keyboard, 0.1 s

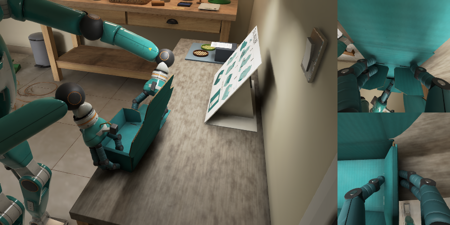R -144 558 556, 42 91 -4, -31 10 -95, 31, tips 0 -28 146, 12 18 147, -12 22 146. L -69 561 778, -27 76 -59, 94 8 -33, 72, tips 0 45 145, 12 -46 146, -12 -44 147. Base. Camera 1383, 1 57 82, 100 -2 0

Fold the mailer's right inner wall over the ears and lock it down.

R> a1 s1 x31 thumb 0 6 -3 index 0 -5 -2 middle 0 -5 -2 L> x1
